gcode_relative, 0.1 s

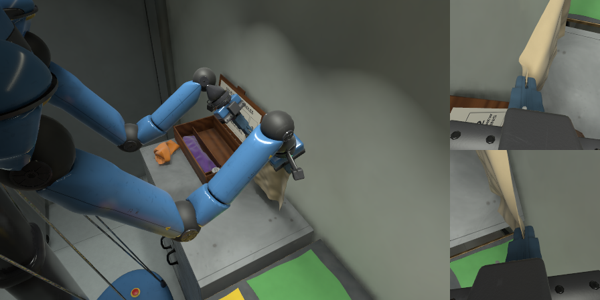R 631 -211 308, 43 14 -89, 90 -10 42, 2. L 629 6 305, 44 -52 -73, -90 -21 -39, 2. Base. Camera 171 -632 880, 38 66 -65, 87 -50 0

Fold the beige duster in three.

T1 G91 G1 X-0.3 Y-0.4 Z-0.2 A0.0 B0.0 C0.0 S5.2
T2 G91 G1 X0.0 Y0.0 Z0.0 A0.0 B0.0 C0.0 S0.6
